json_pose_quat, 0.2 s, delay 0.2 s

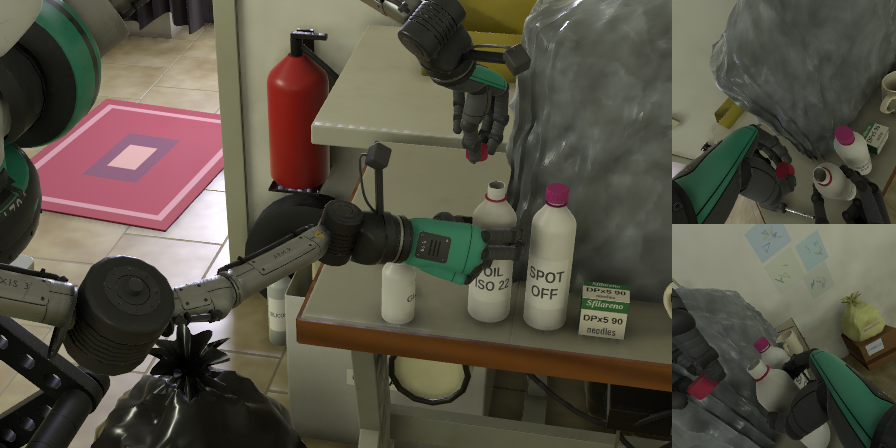R 638 300 132, 42 85 -32, 90 -44 2, 48, tips 16 15 124, 23 79 125, 6 78 125, -10 41 58, -22 41 53. L 614 334 232, 1 0 -100, -39 -92 -1, 17, tips 15 -32 124, 21 -62 125, 3 -66 126, -13 -58 122, -28 -61 109. Camera 723 -959 872, -20 84 -50, 98 22 -1
{"right": {"position": [0.638, 0.300, 0.132], "rotation": [0.304, -0.687, -0.435, -0.497], "gripper": 0.048, "thumb": [0.016, 0.015, 0.124], "index": [0.023, 0.079, 0.125], "middle": [0.006, 0.078, 0.125], "ring": [-0.010, 0.041, 0.058], "little": [-0.022, 0.041, 0.053]}, "left": {"position": [0.614, 0.334, 0.232], "rotation": [0.002, -0.980, 0.200, -0.005], "gripper": 0.017, "thumb": [0.015, -0.032, 0.124], "index": [0.021, -0.062, 0.125], "middle": [0.003, -0.066, 0.126], "ring": [-0.013, -0.058, 0.122], "little": [-0.028, -0.061, 0.109]}}

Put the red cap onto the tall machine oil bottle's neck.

{"right": {"position": [0.638, 0.301, 0.132], "gripper": 0.033, "thumb": [0.019, 0.052, 0.113], "index": [0.022, 0.059, 0.121], "middle": [0.005, 0.058, 0.119], "ring": [-0.010, 0.042, 0.056], "little": [-0.022, 0.042, 0.051]}, "left": {"position": [0.641, 0.305, 0.237], "rotation": [0.002, -0.983, 0.183, -0.004], "gripper": 0.002, "thumb": [0.015, -0.050, 0.118], "index": [0.021, -0.053, 0.122], "middle": [0.004, -0.054, 0.122]}}
